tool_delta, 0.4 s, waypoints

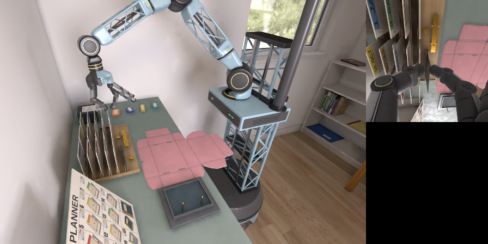R -346 474 846, 14 99 -5, 93 -11 36, 7, tips 0 -16 176, 30 123 159, 0 14 178, -30 123 159. Base. Camera 717, 2 55 84, 100 -3 0

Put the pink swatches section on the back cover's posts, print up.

R505449524500500498501t500500500i500503497m500500500r500503497
